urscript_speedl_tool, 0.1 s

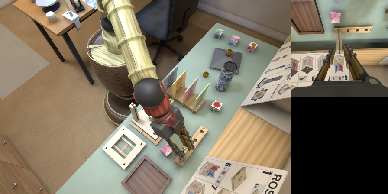R 72 682 190, 37 88 -31, 64 0 77, 32. Camera 848, -8 86 51, 100 9 0

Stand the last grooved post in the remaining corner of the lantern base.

speedl(in_tool([0.019, 0.004, 0.026, 0.00, 0.00, 0.00]), a=5)
rq_move(198)
